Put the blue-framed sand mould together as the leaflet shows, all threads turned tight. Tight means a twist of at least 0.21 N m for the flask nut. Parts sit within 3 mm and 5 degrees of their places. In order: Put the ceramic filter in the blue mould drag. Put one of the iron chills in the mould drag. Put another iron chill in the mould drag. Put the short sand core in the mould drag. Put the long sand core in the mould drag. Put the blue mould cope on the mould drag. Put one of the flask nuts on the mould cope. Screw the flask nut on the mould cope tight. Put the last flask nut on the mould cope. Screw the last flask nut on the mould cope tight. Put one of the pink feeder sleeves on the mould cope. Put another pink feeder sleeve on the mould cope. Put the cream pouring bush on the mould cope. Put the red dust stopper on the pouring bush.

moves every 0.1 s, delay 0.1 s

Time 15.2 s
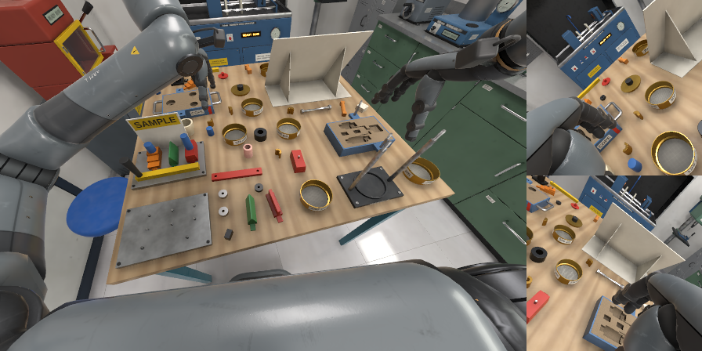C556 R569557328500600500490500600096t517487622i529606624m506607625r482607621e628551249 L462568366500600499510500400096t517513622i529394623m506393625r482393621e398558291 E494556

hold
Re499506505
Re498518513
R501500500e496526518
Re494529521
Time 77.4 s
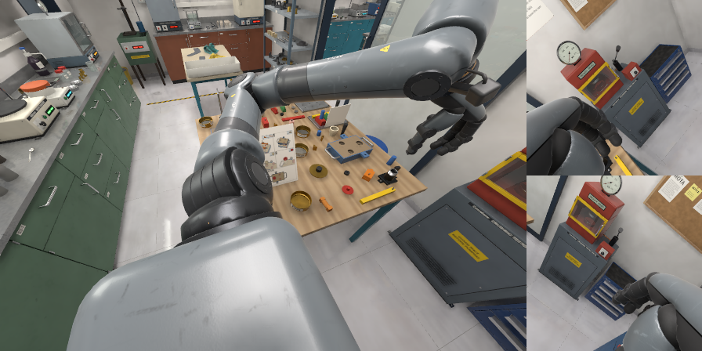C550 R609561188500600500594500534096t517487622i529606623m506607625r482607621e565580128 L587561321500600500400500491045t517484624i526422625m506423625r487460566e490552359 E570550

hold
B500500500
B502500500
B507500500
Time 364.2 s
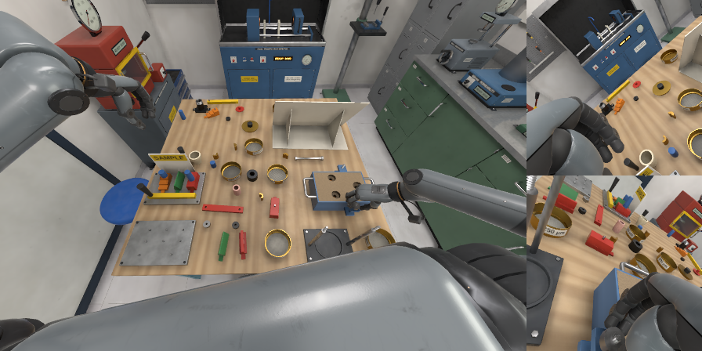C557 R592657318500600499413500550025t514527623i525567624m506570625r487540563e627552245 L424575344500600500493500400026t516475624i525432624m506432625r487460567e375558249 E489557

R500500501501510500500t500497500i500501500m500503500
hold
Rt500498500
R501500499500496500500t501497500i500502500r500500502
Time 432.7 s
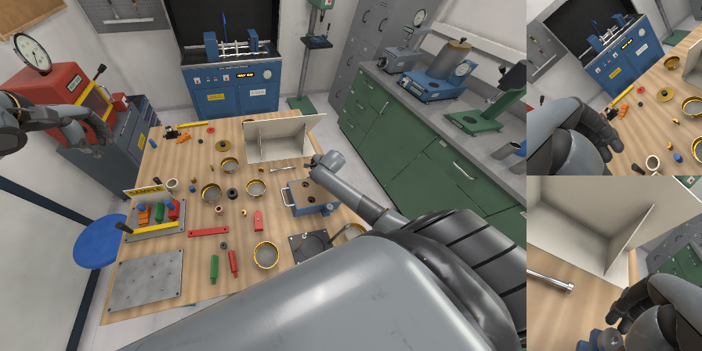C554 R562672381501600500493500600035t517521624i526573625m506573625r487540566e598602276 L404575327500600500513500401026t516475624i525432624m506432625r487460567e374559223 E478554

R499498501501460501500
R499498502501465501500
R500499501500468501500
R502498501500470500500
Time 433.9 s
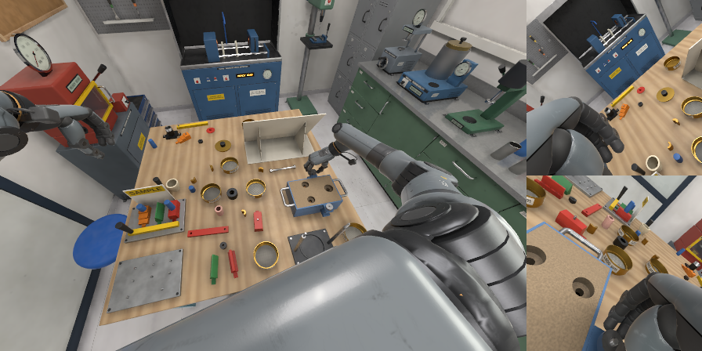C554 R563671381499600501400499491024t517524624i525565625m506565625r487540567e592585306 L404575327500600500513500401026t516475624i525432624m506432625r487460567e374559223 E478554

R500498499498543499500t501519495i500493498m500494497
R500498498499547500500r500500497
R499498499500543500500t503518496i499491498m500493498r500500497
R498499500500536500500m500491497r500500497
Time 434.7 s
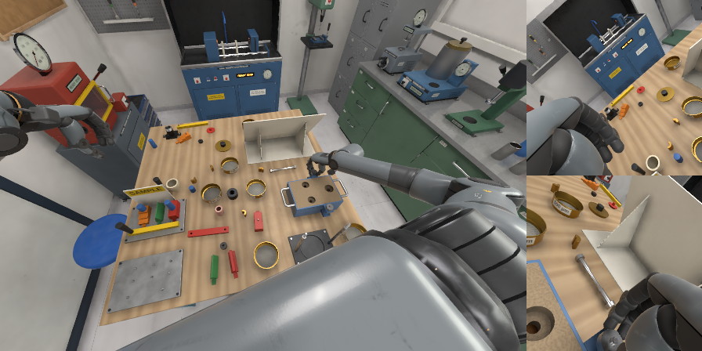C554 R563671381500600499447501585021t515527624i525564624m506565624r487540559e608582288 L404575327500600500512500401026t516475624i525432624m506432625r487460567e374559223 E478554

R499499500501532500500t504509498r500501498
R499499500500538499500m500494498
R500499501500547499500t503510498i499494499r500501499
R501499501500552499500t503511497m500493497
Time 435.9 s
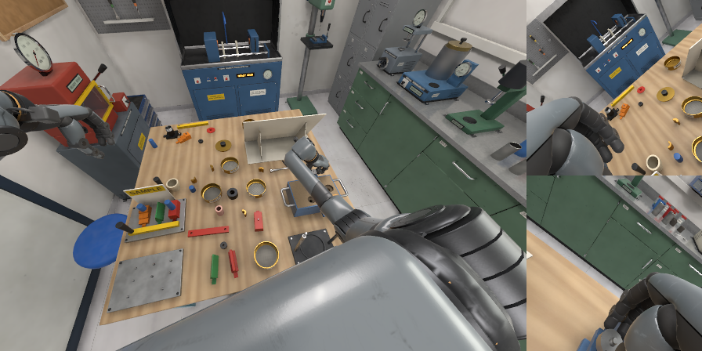C554 R563671382498600501600502500026t517524624i525566624m506567624r487542556e558614293 L404575327500600500513500401026t516475624i525432624m506432625r487460567e374559224 E478554

R500500500499518499500t501498499i500503500m500504500
Rt500496500i501505500m500504500r500499504
Rt499496500m500504500r500498506
Rt499498500r500499508
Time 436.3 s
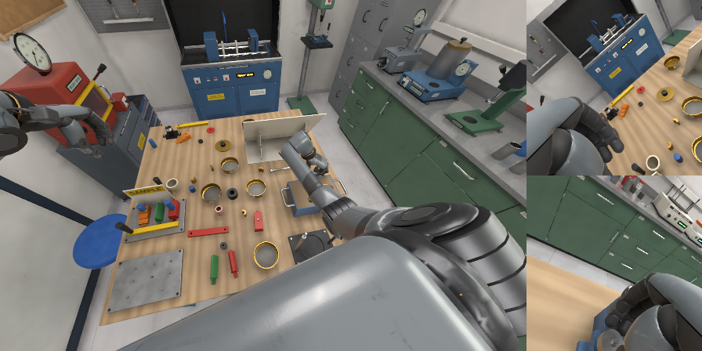C554 R563671382499600500599501484034t518521623i526571625m506571624r487541560e554612297 L404575327500600500513500401026t516475624i525432624m506432625r487460567e374559223 E478554

Rm500501500
R499500500500495500500r500500504
R499500501500476500500e521507482
R501500500501458500500
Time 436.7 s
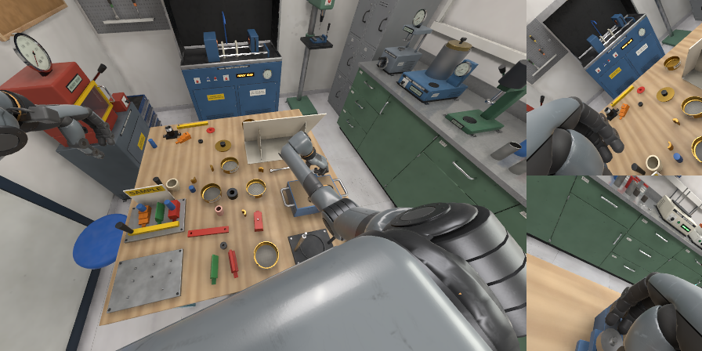C554 R563671382499600500600501492035t517521623i526572625m506573624r487540566e555612296 L404575327500600500513500401026t516475624i525432624m506432625r487460567e374559223 E478554

R501500498501450500500r500500501
R500499498501448500500e547501466
R499499499501447500500
R498500500501447500500
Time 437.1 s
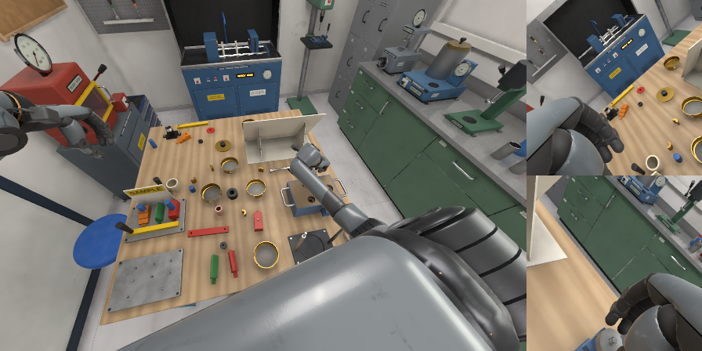C554 R563671382500600500573500569035t517521623i526572625m506573624r487540567e576614280 L404575327500600500512500401026t516475624i525432624m506432625r487460567e374559224 E478554

R498500500501447500500e549479483
R499499500501447500500
R500498499501448501500
R499498499501450501500e543455514
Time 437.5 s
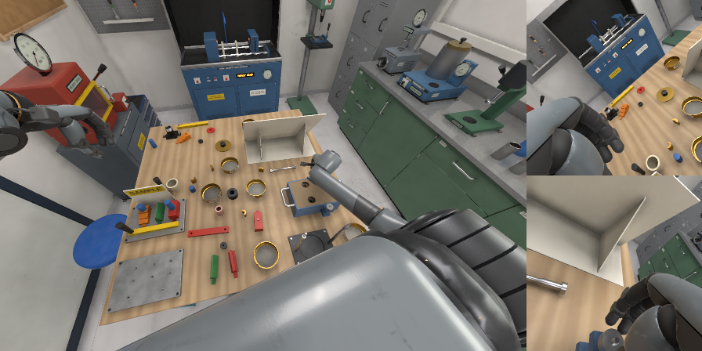C554 R562672381500600499503500600035t517521623i526572625m506573624r487540567e596603276 L404575327500600500512500401026t516475624i525432624m506432625r487460567e374559223 E478554

R499499499501457501500
R500499500501463501500
R500499500500467501500
R501499501500470500500
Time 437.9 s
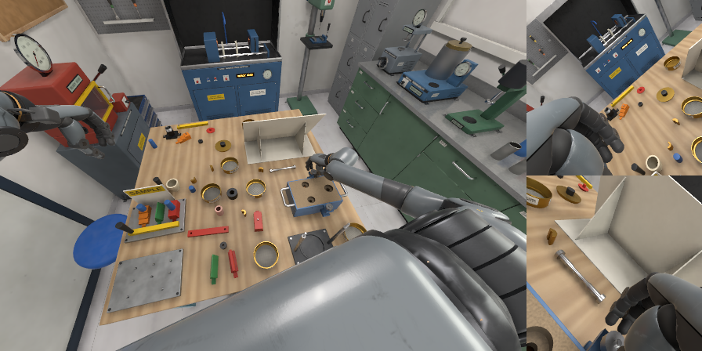C554 R562672381500600500452500588035t517521623i526572625m506573624r487540567e606588284 L404575327500600500513500401026t516475624i525432624m506432625r487460567e374559223 E478554

R503499501500472500500e499473527
R503498501500472500500
R500497501500469501500t499503500i500496500m500497500
R500498501501462501500t499504500i500495500m500496500e480522512
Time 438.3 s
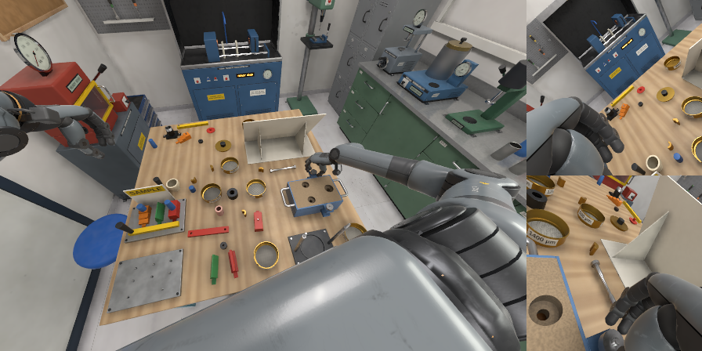C554 R563672381500600500416500555034t517521623i526571625m506572624r487540567e605578296 L404575327500600500513500401026t516475624i525432624m506432625r487460567e374559223 E478554

R500499500501455500500i500495500
R500500499500451500500t500503500i500495500m500496500
R500500501500456500500t500500501m500496500
R499500501499491500500i500499500m500501500
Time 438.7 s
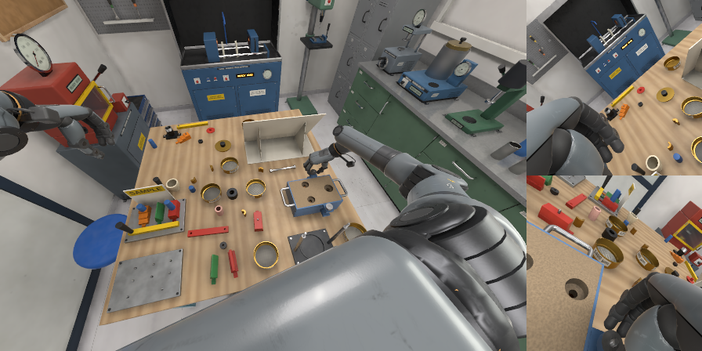C554 R563672381499600501400499491026t517523624i525565625m506567624r487540567e591585307 L404575327500600500513500401026t516475624i525432624m506432625r487460567e374559223 E478554

R499499500499529499500t501505499i500498499m500500499r500500499
R501499498499545499500t501514497i500495499m500497499r500500497
R501499497499547500500t503520495i499493498m500493498e532485472
R499499498500542501500r500500497
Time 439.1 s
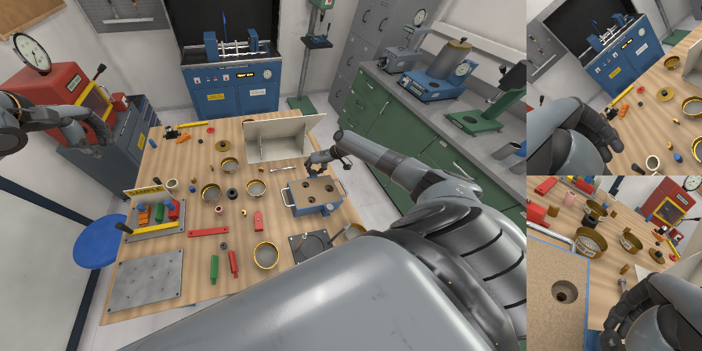C554 R563672381500600499410501544022t515526623i525565625m506565623r487540564e602582297 L404575327500600500512500401026t516475624i525432624m506432625r487460567e373559224 E478554

R498499499500535500500t504517496i499488497m500493498r500500497
R496499499500531500500r500500497e511498483
R496499499500530501500r500500497e504518476
R497499499501531501500t506516496i499492498m500495499r500500497e496533470
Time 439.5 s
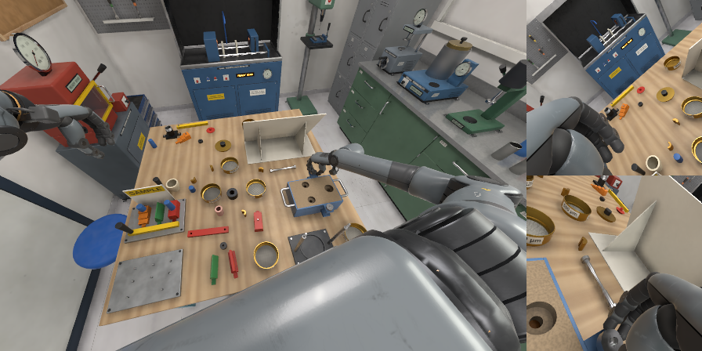C554 R563672381500600499436501577021t513526623i525563625m506564623r487540561e608579291 L404575327500600500513500401026t516475624i525432624m506432625r487460567e374559223 E478554

R499499500501533500500t507514497i500494498m500495499
R501499501500536500500t504510498i500497499m500496499r500501497
R502500502500543500500t503507498i500498499m500496498
R503500502500550499500t503506499i500499500m500495498
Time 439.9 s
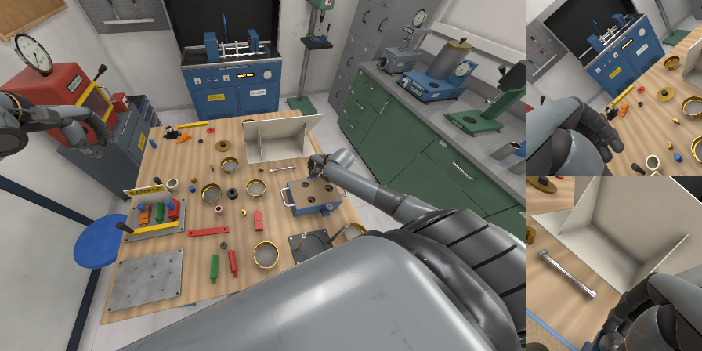C554 R562672381498600499491500600019t517528623i525560624m506567625r487541557e599600277 L404575327500600500513500401026t516475624i525432624m506432625r487460567e374559223 E478554

R505501501500553499500t500506499i500499500m500492498r500502499e454539492
R507502500499553499500t500506499i500498499m500491497r500501500e454529504 L502499501
R505502499499552499500t500509498i500495498e453522514
R503502499499552499500t501507499i500496499m500494498e452515522
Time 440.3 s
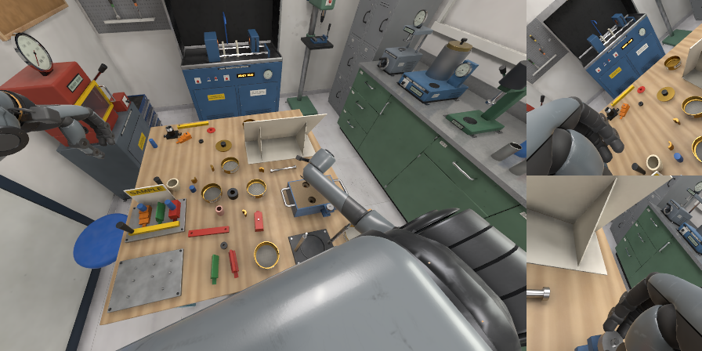C554 R563671382498600500564501577022t515526624i525563625m506565624r486543557e580614277 L404575327500600500513500401026t516475624i525432624m506432625r487460567e374559224 E478554

R503502499499552499500t502503500i500497500m500499500
R501502500499552499500t502501500i500499500m500504501
R499502500498552500500t502501500i500500499m500505501 L500500499
R498501501499547500500t501500499i500501499m500505500
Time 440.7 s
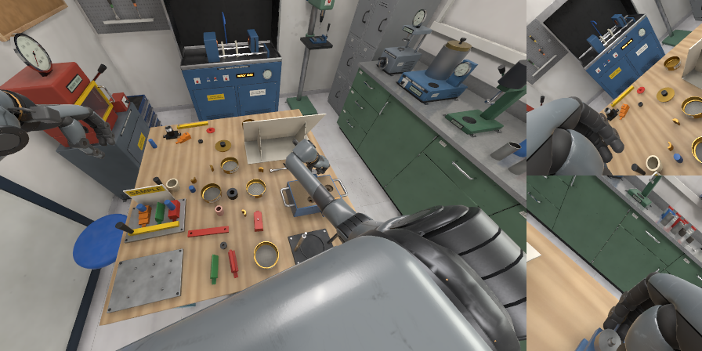C554 R563671382499600501598501519025t516524624i525564625m506566624r486542557e564616287 L404575327500600500513500401026t516475624i525432624m506432625r487460567e374559224 E478554

R499500501499528499500t501500499i500502500m500504500 L500500500
Rt501496499i501508500m500506500r500499502
R501499499500501500500i501509500m500504500r500499505
Rt500497500i501506500m500502500r500499505
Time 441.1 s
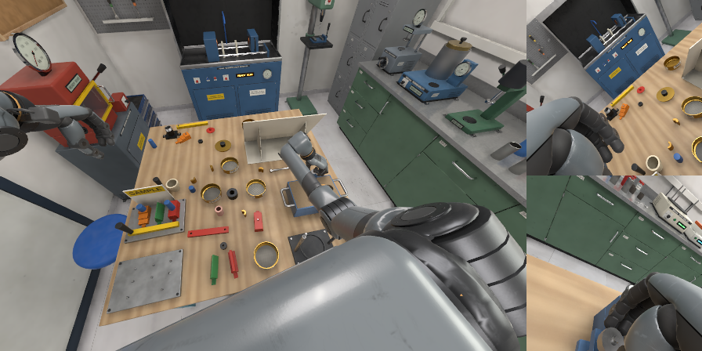C554 R563672382500600500599500484035t517521623i526571624m506573625r487542559e553612297 L404575327500600500513500401026t516475624i525432624m506432625r487460567e374559223 E478554

R500499500500495500500t500500501r500499506
R499500502500478500500r500499505e519507484
R499500501501461500500t500504500i500497500m500497500r500499504
R500500499501454500500t500509500i499492500m500491500
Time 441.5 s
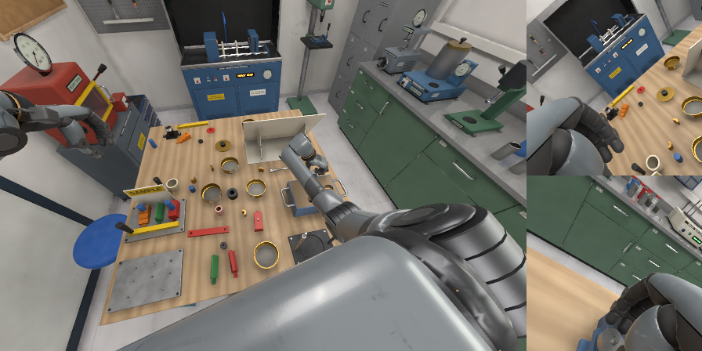C554 R563672382500600500600500506036t517520624i526573625m506573625r487540565e556613294 L404575327500600500513500401026t516475624i525432624m506432625r487460567e374559223 E478554

R500499498501457500500t500513500i499488500m500488500
R500499499501474500500t500506500i499494500m500495500
Rt501510497i500497499m500498498r500500499
R499501501500501501500t502524491i499491496m500492495r500500497
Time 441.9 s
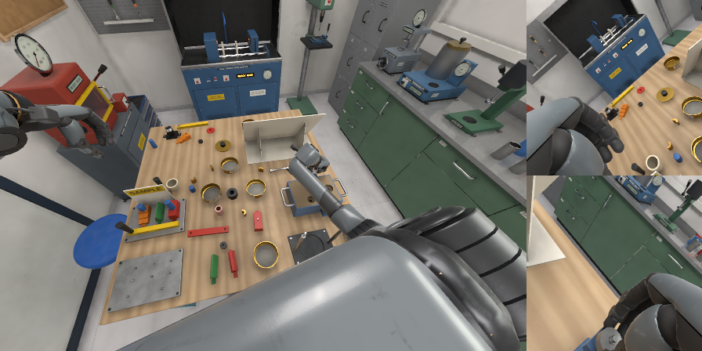C554 R562672382500600500585500552023t517527624i525566625m506566625r487540566e569616283 L404575327500600500512500401026t516475624i525432624m506432625r487460567e374559224 E478554

R499500500500506501500t503530487i499487495m500488494
R500499500500515500500t502525490i499489496m500490495r500500497
R501499501500523500500t503526490i499487496m500487495r500500497
R501499500499528500500t504527490r500500497e478496521
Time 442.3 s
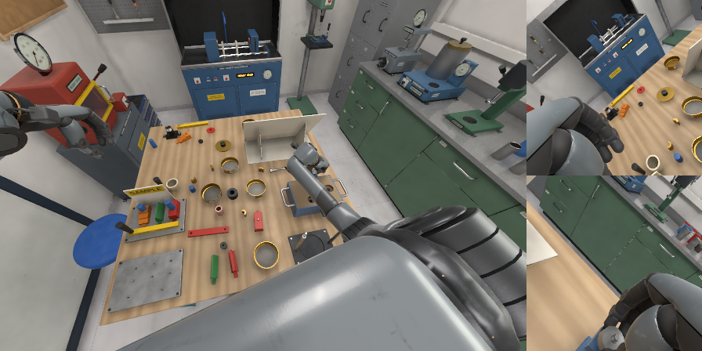C554 R562672382499600501594500534020t514529623i525565624m506566624r487540562e564616286 L404575327500600500513500401026t516475624i525432624m506432625r487460567e374559223 E478554

R501499499499530500500t507531487i499486495m500486494r500500497
R501500499499531500500t509532487m500485494r500500497
R501499499500528500500t511532486i499485495m500487494
R501499500500517500500r500501498
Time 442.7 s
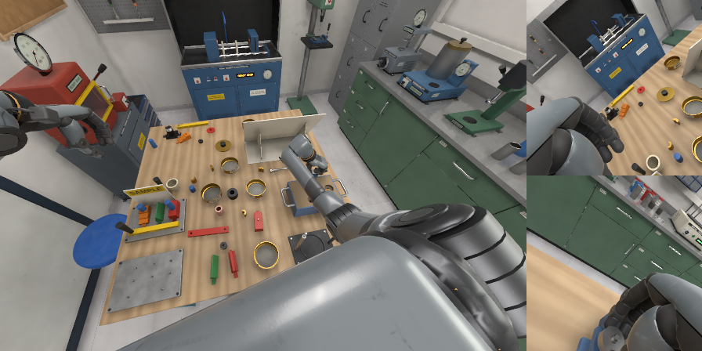C554 R563672382499600501600501491018t510530622i525565624m506564623r487540559e555613295 L404575327500600500513500401026t516475624i525432624m506432625r487460567e374559223 E478554

R500499500
Rt514531486r500501499
hold
Rt514530488i499486495m500488495r500501499
